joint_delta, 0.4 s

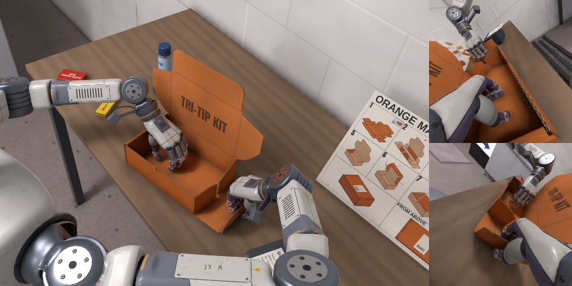R joints 103 64 -123 96 132 -51 -75, 498 -293 857, 1 0 -100, 12 99 0, 7, tips 15 35 124, 21 58 126, 4 56 126, -13 58 122, -28 62 109. L joints 64 23 -70 82 96 -64 -48, 531 -27 842, -4 -10 -99, 10 99 -10, 37, tips 15 -21 125, 21 -73 126, 4 -73 125, -12 -74 121, -28 -75 109. Torso joints 644. Base. Camera -109 -531 1798, 60 33 -73, 54 -84 7

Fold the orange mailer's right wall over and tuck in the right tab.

R499498501497501499499493t500508498i500494499m500494499r500491500l500488500 L491500500493503504488505t499505500i500500500m500500500l500500500 B500500500
